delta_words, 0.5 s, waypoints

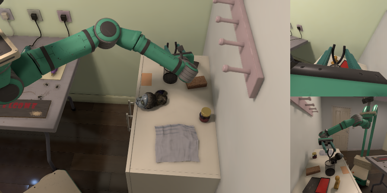R 130 944 1121, -17 27 95, 98 0 18, 56. Camera 1160, -1 77 64, 100 1 0

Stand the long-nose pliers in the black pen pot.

R down 73 near 1 tipaway 0 close 10
